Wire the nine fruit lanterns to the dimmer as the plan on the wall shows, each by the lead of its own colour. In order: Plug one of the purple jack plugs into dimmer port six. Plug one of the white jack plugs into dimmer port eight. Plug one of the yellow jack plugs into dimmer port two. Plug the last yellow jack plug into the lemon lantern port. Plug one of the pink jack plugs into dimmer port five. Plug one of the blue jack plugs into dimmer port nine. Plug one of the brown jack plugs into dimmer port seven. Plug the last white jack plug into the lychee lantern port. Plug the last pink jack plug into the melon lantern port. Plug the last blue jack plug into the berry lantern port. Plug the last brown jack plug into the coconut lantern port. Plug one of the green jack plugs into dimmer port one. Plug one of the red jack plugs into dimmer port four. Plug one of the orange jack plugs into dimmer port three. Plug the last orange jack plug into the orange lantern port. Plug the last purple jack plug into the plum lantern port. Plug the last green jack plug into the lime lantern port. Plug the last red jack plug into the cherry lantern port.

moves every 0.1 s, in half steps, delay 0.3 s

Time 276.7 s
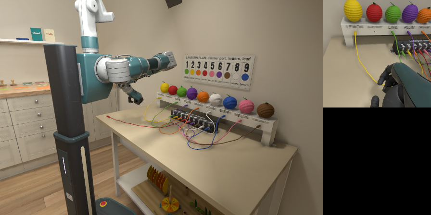C517 R451584549480588542597511523014t517526606i517567608m506543574r490541566l479539559e509506505

R413516484502464494500
R413522484504464495500
R415528485504464495500e458550524
R417538483504466495500e472590514
R423546485503468497500e482608503
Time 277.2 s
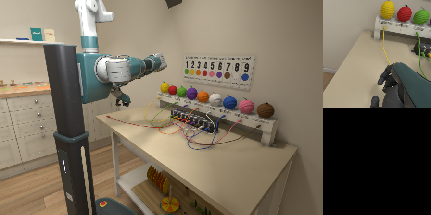C517 R428588545471589535584506554014t517526606i517567608m506543574r490541566l479539559e495508515

R433546487503472497500e485600495
R447540489503478499500e487584489
R471524493503486499500e497550491
R490508497
hold
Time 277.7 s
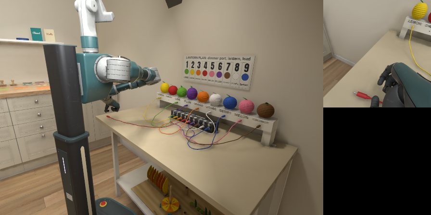C517 R408599541465589528565502576014t517526606i517567608m506543574r490541566l479539559e487529518

hold
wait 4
R494516513500502500500i500499500e500522494
R488534525500504500500t500503499i500497499m500500499e496550486
R487542527t500502500i500498500m500501500e496562480
R490540518502502501500t500502500i500498500e499556479
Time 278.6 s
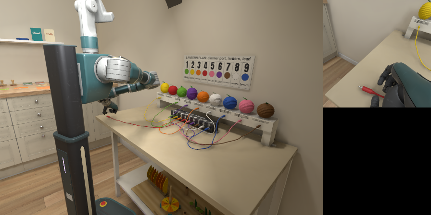C517 R406601541464589528562501579014t517526606i517567608m506543574r490541566l479539559e486536517

R495534509502502501500t501505499i501495498m500500498r500500498l500501498e496534486
R497526501t500499500i500499500m500500501r500500501l500500501e495512496
R498514499t500502499i500497499m500500499r499500500l500501500
Rt500499501i500502501m500500501r500500501l500500501
Rm500500501
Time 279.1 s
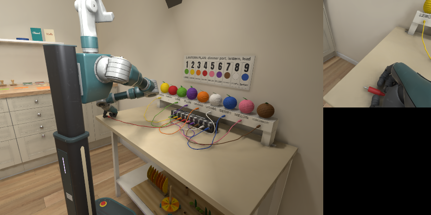C517 R404610546464589529564501577009t517530606i518564607m506544573r490541565l479539559e485548513

Rt500501502i500499502
Rt500503501i500496501
Rt500504501
Ri500495500
Rt499503500i500495500
hold
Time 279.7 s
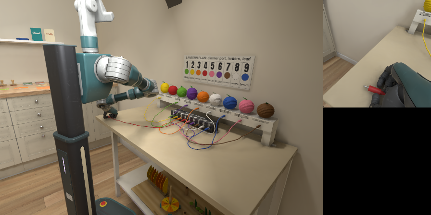C517 R404611546464589529564501577006t518532606i518562608m506543574r490541566l479539559e484548513

Rt499500499i500498499m500500499
Rt500504497i501496497m500500497r500500497l500500498
Rt500507496i501493496l501500497
Rm500500497r500500497
Rt500508497i501493497m500500497r500500497l501501498
